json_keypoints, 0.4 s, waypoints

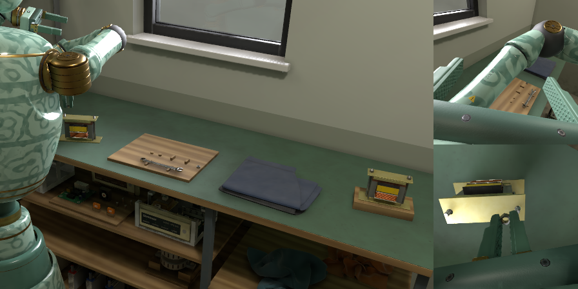R 482 32 150, 1 -1 -100, -43 90 -1, 12. L 400 -10 472, 38 -91 -18, -92 -35 -15, 110. Base. Camera -1065 -927 815, 89 20 -42, 25 -97 7
{"right": {"points": [481.3, 32.9, 270.1, 489.3, 17.6, 150.3, 475.5, 46.5, 149.9]}, "left": {"points": [354.6, 98.6, 492.9, 339.8, -33.5, 461.9, 459.9, 12.5, 481.1]}, "base": [0.0, 0.0, 0.000]}

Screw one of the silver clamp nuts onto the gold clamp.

{"right": {"points": [482.8, 53.6, 262.9, 488.8, 44.5, 142.9, 478.6, 61.7, 142.8]}, "left": {"points": [354.6, 98.3, 492.7, 339.7, -33.8, 461.7, 459.8, 12.1, 481.0]}, "base": [0.1, 0.0, 0.000]}
